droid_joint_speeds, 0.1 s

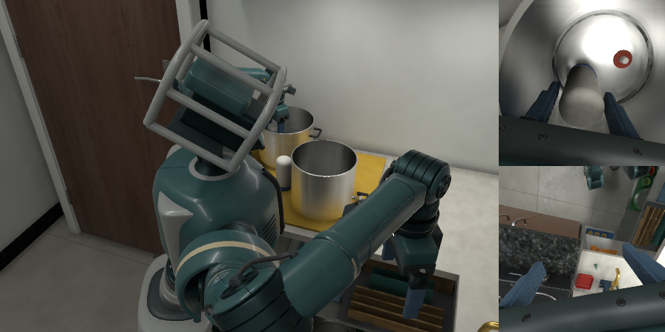R joints -9 132 39 114 -42 92 -137, 327 -257 352, 0 0 -100, 0 100 0, 110. L joints 66 117 -82 95 -80 76 5, 198 646 98, 0 0 -100, 47 -88 -1, 61. Torso joints 329. Base. Camera 91 -769 951, 1 82 -57, 100 -4 -4

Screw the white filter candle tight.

[0.00, -0.01, -0.01, 0.03, -0.02, -0.02, 0.01, 0.00, 0.05, 0.00, -0.05, 0.01, -0.02, 0.00, 1.95, 0.44, 0.009, 0.000, 0.000, 0.00]
